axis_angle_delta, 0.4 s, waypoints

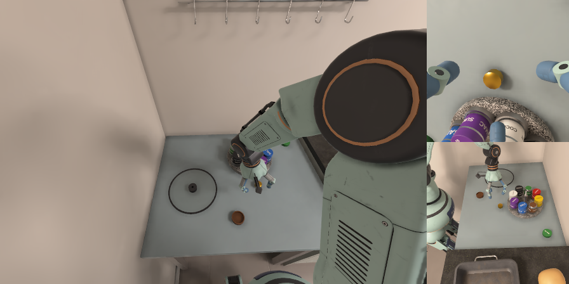R 370 23 96, -1 -29 -96, 48 84 -26, 84, tips 0 -50 147, 43 25 147, -43 25 146. Base. Camera 50 207 692, 68 -2 -74, -3 -100 0

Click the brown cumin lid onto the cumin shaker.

position: -3.1 2.3 -0.8; rotation: -0.83 0.27 0.49 17.4; gripper: 8.4; thumb: 0.0 -0.1 0.0; index: 0.0 0.0 0.0; middle: -0.1 0.0 0.0
